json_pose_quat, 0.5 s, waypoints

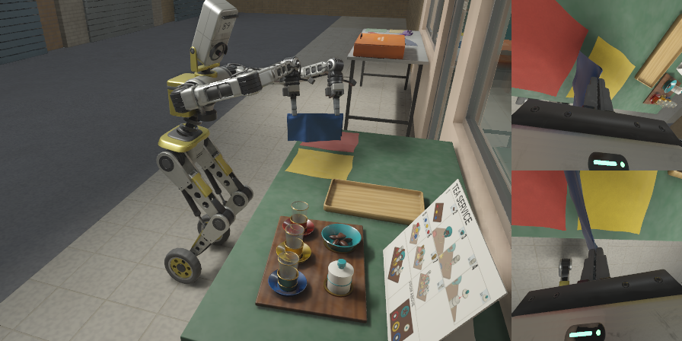R 451 38 177, 18 -22 -96, 36 -89 28, 2. L 625 109 177, 21 -37 -90, 34 -84 43, 2. Base. Camera 916 -1602 755, -33 83 -45, 93 37 0
{"right": {"position": [0.451, 0.038, 0.177], "rotation": [0.128, 0.970, 0.193, 0.067], "gripper": 0.002}, "left": {"position": [0.625, 0.109, 0.177], "rotation": [0.209, 0.957, 0.192, 0.067], "gripper": 0.002}, "base": [0.000, 0.000, 0.000]}

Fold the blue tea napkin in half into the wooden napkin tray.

{"right": {"position": [0.451, 0.036, 0.177], "rotation": [0.128, 0.971, 0.192, 0.067], "gripper": 0.000}, "left": {"position": [0.625, 0.107, 0.177], "rotation": [0.208, 0.957, 0.191, 0.068], "gripper": 0.000}, "base": [0.000, 0.000, -0.238]}
